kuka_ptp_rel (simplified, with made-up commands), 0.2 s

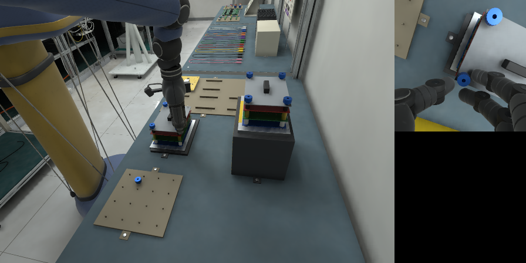R joints 65 70 -90 118 -72 -19 43, 537 -440 104, 0 1 -100, -4 100 1, 14, tips 0 -19 176, 15 26 178, -15 9 174. Torso joints 894. Base. Camera 570 -1029 538, 3 78 -62, 99 -10 -7

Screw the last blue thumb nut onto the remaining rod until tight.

GRIP(25.8)
SET_index({index_x 0.0, index_y -3.7, index_z 0.1})
SET_middle({middle_x 0.0, middle_y 3.6, middle_z 1.5})
